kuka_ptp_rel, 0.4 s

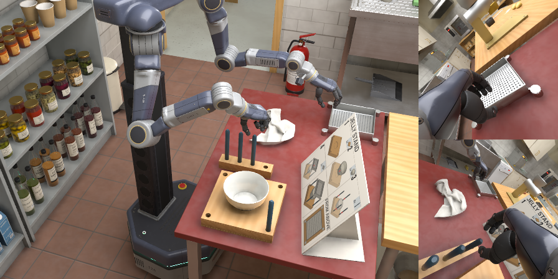R joints 60 35 -70 110 58 -79 -27, 445 -121 201, 7 9 -99, 57 81 12, 36, tips 15 22 124, 23 72 125, 6 72 125, -10 41 66, -22 39 60. L joints 42 19 -36 81 6 -45 7, 593 316 84, 26 5 -97, -95 -18 -26, 32, tips 15 -23 124, 21 -71 125, 5 -70 125, -12 -71 121, -28 -73 109. Torso joints 730. Base. Camera 916 -1296 1205, -37 67 -64, 88 48 0

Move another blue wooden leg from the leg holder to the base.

R: PTP_REL {A1 0.52, A2 -0.76, A3 -0.50, A4 -0.17, A5 -0.47, A6 0.27, A7 -0.69}
R: GRIP(29.4)
R: SET_thumb({thumb_x -0.2, thumb_y 3.7, thumb_z 0.0})
R: SET_index({index_x 0.0, index_y -3.2, index_z 0.0})
R: SET_middle({middle_x 0.5, middle_y -3.5, middle_z 0.1})
L: GRIP(31.8)
